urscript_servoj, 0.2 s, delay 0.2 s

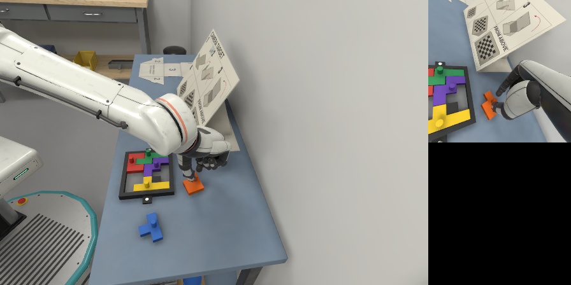R joints -11 42 66 17 75 -104, 717 261 850, -1 -1 -100, 18 98 -1, 6, tips 21 46 177, 22 85 178, 9 62 106, -14 57 94, -31 55 84. Torso joints 372. Base. Camera 887 -137 1352, -22 71 -67, 93 36 7
servoj([-0.1903, 0.7290, 1.1496, 0.3034, 1.3133, -1.8223])
rq_move(244)
set_thumb([0.021, 0.046, 0.177])
set_index([0.022, 0.085, 0.178])
set_middle([0.009, 0.062, 0.106])
set_ring([-0.014, 0.057, 0.094])
set_little([-0.031, 0.055, 0.084])
set_torso([0.372])
set_base([0.000, 0.000, 0.0000])

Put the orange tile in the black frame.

servoj([-0.1891, 0.7383, 1.1696, 0.3206, 1.2872, -1.8343])
rq_move(243)
set_thumb([0.021, 0.047, 0.177])
set_little([-0.030, 0.056, 0.083])
set_base([0.000, 0.000, -0.0007])
